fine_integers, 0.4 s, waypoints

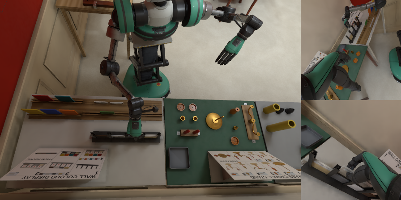R 656 -264 147, 7 -2 -100, 96 -25 8, 8, tips 15 34 124, 24 57 125, 7 58 125, -10 43 56, -22 41 51. L 347 333 308, 0 -1 -100, -58 81 -1, 90, tips 15 6 125, 21 -99 125, 4 -99 125, -12 -100 122, -28 -100 105. Base. Camera 788 -321 1083, -31 18 -93, 26 96 10
65563,-26355,14662,24421,18804,752,799,1493,3434,12405,2365,5697,12536,687,5770,12533,-985,4299,5630,-2208,4114,5129,34662,33292,30763,9598,-29899,119,8986,1503,555,12465,2105,-9925,12525,407,-9937,12526,-1246,-9992,12158,-2819,-10006,10458,0,0,0

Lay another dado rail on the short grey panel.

65624,-26207,14133,24692,18288,372,0,1622,4974,11879,2189,4891,12225,609,5058,12232,-995,4294,5658,-2179,4128,5184,34675,33299,30777,9598,-29899,118,9012,1519,588,12459,2100,-9901,12505,405,-9889,12527,-1250,-10018,12161,-2817,-10045,10457,3,11,3
